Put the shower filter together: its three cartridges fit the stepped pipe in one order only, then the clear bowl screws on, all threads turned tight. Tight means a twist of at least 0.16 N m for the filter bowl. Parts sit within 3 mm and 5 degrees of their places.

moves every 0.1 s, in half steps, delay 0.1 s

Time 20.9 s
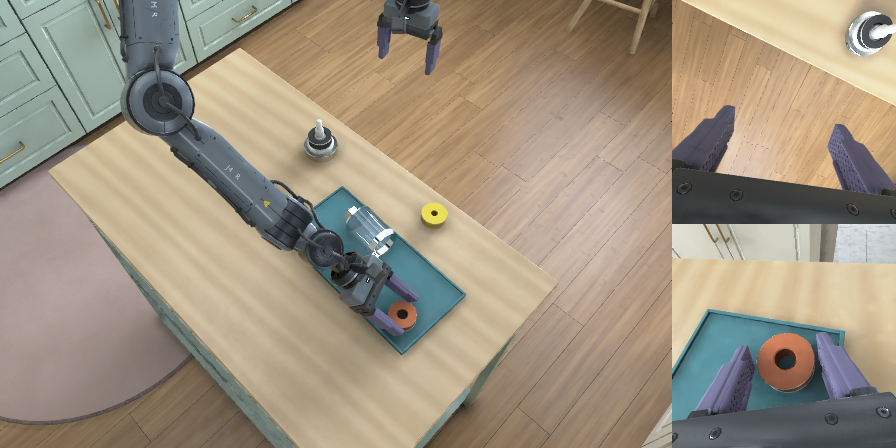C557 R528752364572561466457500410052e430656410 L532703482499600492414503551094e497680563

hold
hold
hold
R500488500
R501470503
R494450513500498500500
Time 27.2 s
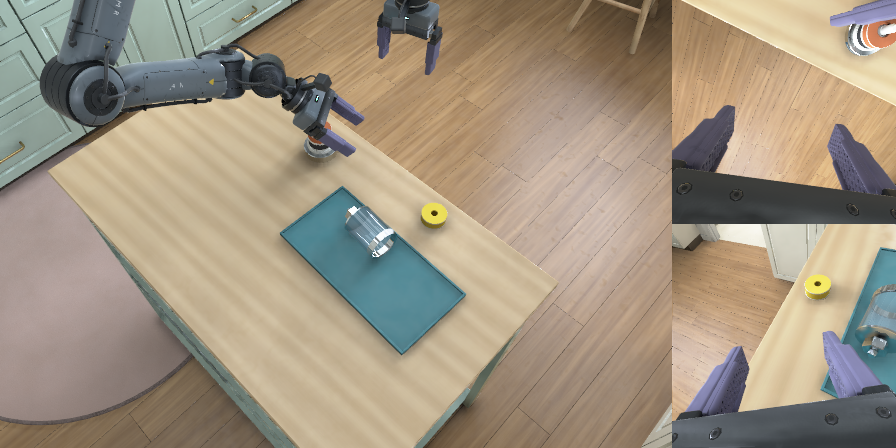C557 R510725448576562481476500403075e405654415 L532703482500600492414504551094e497680563

R585518438501514503500e554520497
R582530439502514501500
R578540441502512501500
R571548448501512503500
R566552452499512502500
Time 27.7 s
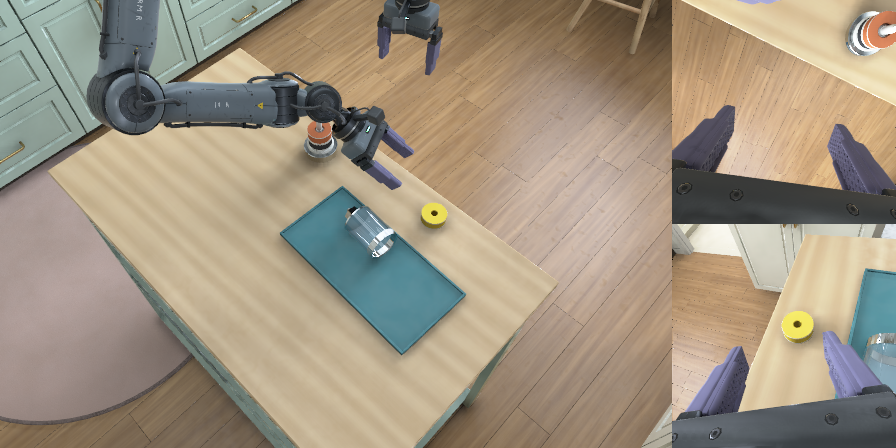C557 R533734431572563472463500407075e421662417 L532703482500600493414503551094e497680563

R553546463500510500500
R533534474502506501500
R516520486
hold
R500500500
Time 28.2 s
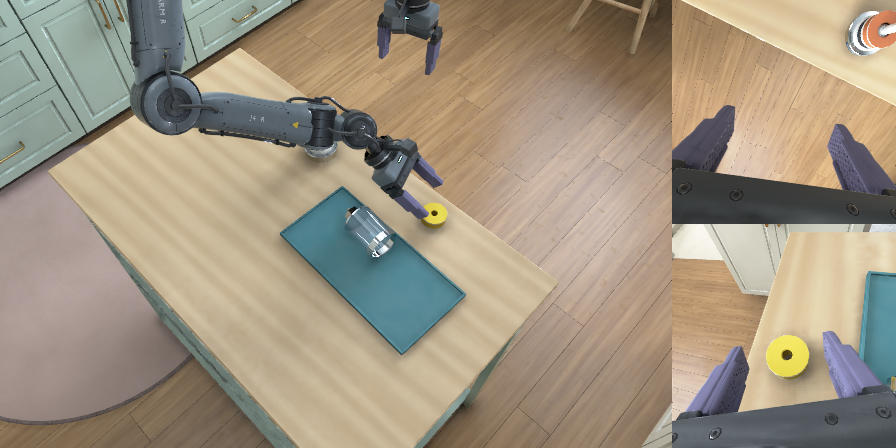C557 R544743424570564467458500409075e429667422 L532703482500600492414503551094e497680563

hold
hold
R510510495
R520522491498502499500
R522534492
R516546494
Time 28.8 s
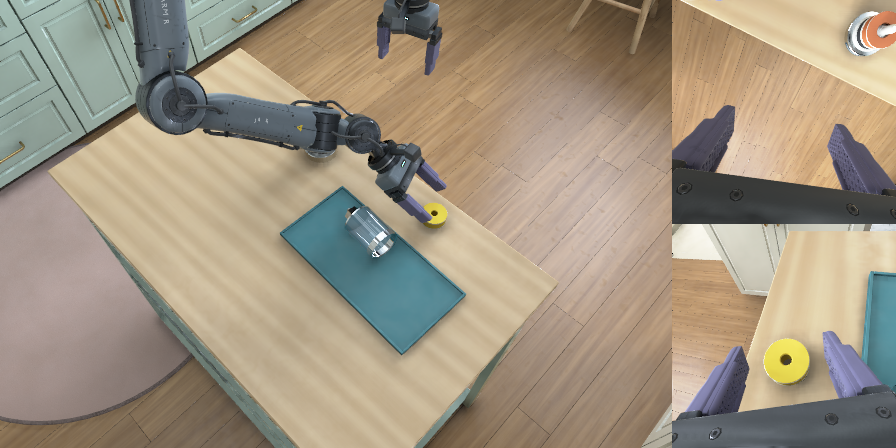C557 R547746422570563466457500410075e433669424 L532703482500600492414503551094e497680563

R509540497
R503528499
hold
R498504499
hold
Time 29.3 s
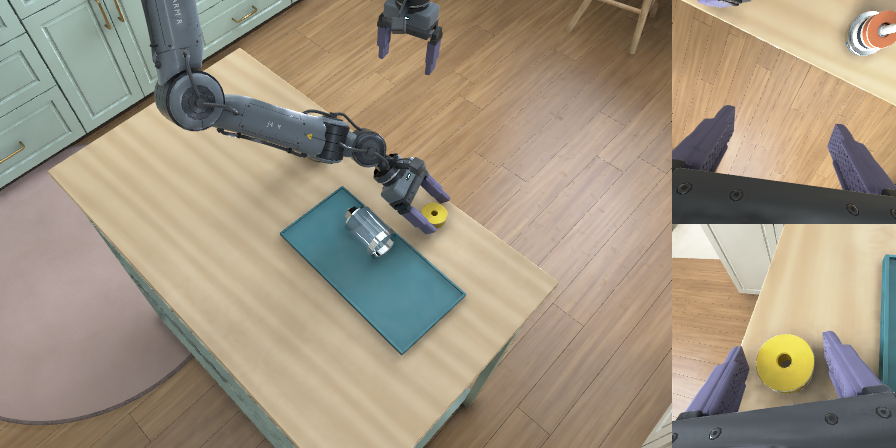C557 R549754422570563466457500410075e436671427 L532703482499600493414503551094e497680563

R500500500500500500462
hold
hold
hold
hold
hold
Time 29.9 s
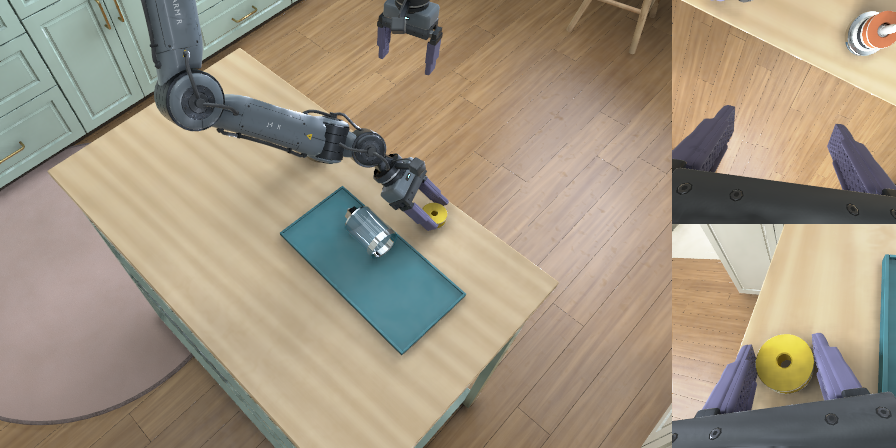C557 R549754422570563466457500410052e436671427 L532703482499600492414503551094e497680563

hold
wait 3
R499488502
R496470502500498500500
R488448507
R478432516500496500500
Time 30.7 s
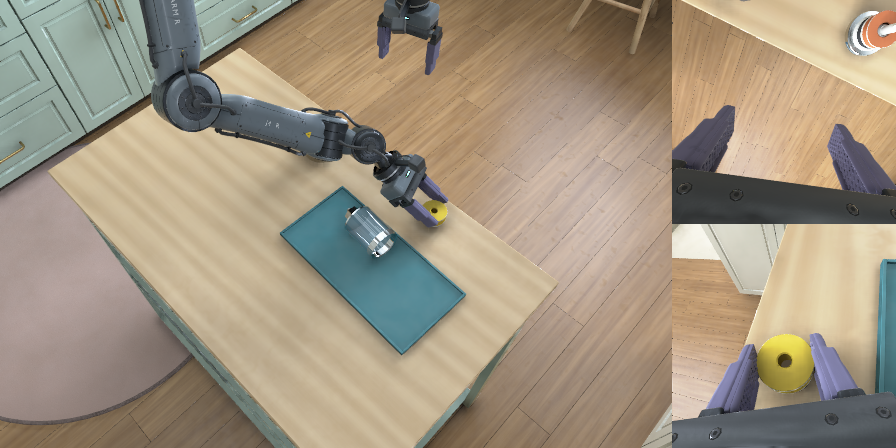C557 R548750422570563467458500409051e433668424 L532703482499600492414503551094e497680563

R462426533500492500500
R451426542500488500500
R442432549500488500500
R439436551500488500500
R435446553500488500500
